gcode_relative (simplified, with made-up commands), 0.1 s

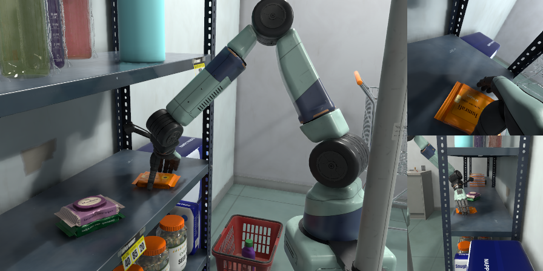R 255 459 840, 8 21 -97, 97 -23 3, 96, tips 15 -18 119, 21 112 121, 4 112 122, -12 113 119, -28 109 99. Camera -843 396 1284, 96 -7 -27, -7 -100 2

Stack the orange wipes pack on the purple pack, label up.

G91 G1 X0.0 Y0.0 Z0.0 A0.0 B0.0 C0.0 S94.9
M100 (thumb) 0.0 3.0 1.0
M100 (index) 0.0 -3.3 0.8
M100 (middle) 0.0 -3.0 -0.2
M100 (ring) 0.0 -2.5 0.0
M100 (little) 0.0 -2.0 1.4
